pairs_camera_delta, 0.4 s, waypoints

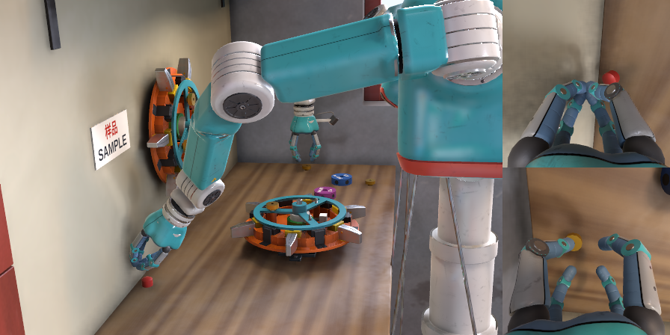R 161 -35 1955, 5 96 29, -72 24 -65, 44, tips 0 -29 123, 29 0 123, 0 29 123, -28 0 123. L -218 184 1282, -58 72 38, 71 22 67, 1, tips 0 7 123, 7 0 124, 0 -7 124, -7 0 123. Base. Camera 592, -5 -96 -29

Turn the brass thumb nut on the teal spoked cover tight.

R: position x=+4 y=+1 z=+17 rotation rx=+0.3 ry=-4.2 rz=-1.5 grip=-1 thumb thumb_x=+0 thumb_y=+0 thumb_z=+0 index index_x=-1 index_y=+0 index_z=+0 middle middle_x=+0 middle_y=+0 middle_z=+0 ring ring_x=+0 ring_y=+0 ring_z=+0 | L: position x=+0 y=+0 z=+0 grip=-1 thumb thumb_x=+0 thumb_y=-6 thumb_z=-3 index index_x=-6 index_y=+0 index_z=-4 middle middle_x=+0 middle_y=+6 middle_z=-4 ring ring_x=+6 ring_y=+0 ring_z=-3 | base forward=+0 left=+0 turn_left=+0.0
